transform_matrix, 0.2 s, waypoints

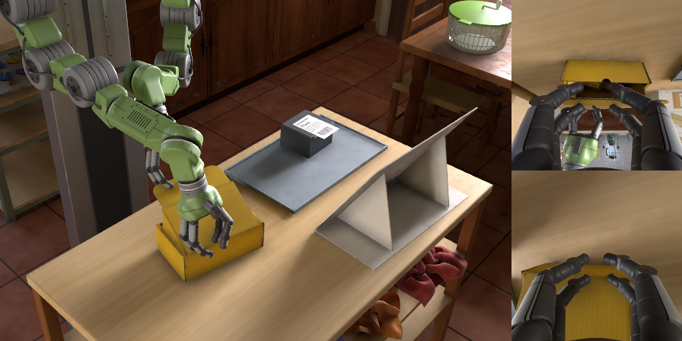R 671 -53 99, 22 13 -97, 3 -99 -13, 20, tips 18 -18 146, 18 18 146, -18 23 147, -18 -18 147. L 473 -28 145, 57 0 -82, 0 100 0, 40, tips 19 28 146, 18 -28 147, -18 -28 147, -18 28 147. Base. Camera 1579 -598 1068, -66 48 -59, 57 82 3
right matrix: 0.974 0.029 0.224 0.671 0.000 -0.991 0.131 -0.053 0.226 -0.128 -0.966 0.099; gripper: 0.020; thumb: 0.018 -0.018 0.146; index: 0.018 0.018 0.146; middle: -0.018 0.023 0.147; ring: -0.018 -0.018 0.147
left matrix: -0.818 0.002 0.575 0.473 0.003 1.000 0.001 -0.028 -0.575 0.002 -0.818 0.145; gripper: 0.040; thumb: 0.019 0.028 0.146; index: 0.018 -0.028 0.147; middle: -0.018 -0.028 0.147; ring: -0.018 0.028 0.147
base: 0.000 0.000 0.000

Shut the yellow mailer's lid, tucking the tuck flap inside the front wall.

right matrix: 0.975 0.028 0.223 0.670 -0.003 -0.990 0.138 -0.052 0.224 -0.135 -0.965 0.094; index: 0.018 0.017 0.146; middle: -0.018 0.020 0.147
left matrix: -0.862 0.002 0.508 0.463 0.003 1.000 0.001 -0.028 -0.508 0.003 -0.862 0.119; gripper: 0.039
